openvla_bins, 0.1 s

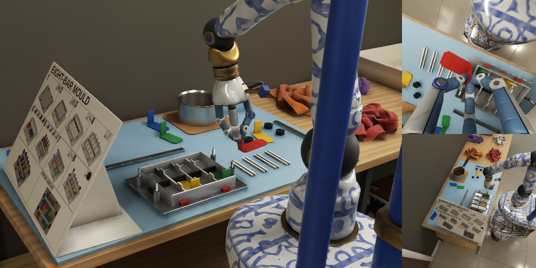R 89 4 1346, 19 91 38, -87 33 -36, 0, tips 0 -8 146, 5 6 144, -6 6 144. Base. Camera 701, 4 -91 -41

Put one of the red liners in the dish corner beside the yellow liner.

115 131 119 121 95 112 47 128 128 128 128 128 128 127 127 128 128 128 128
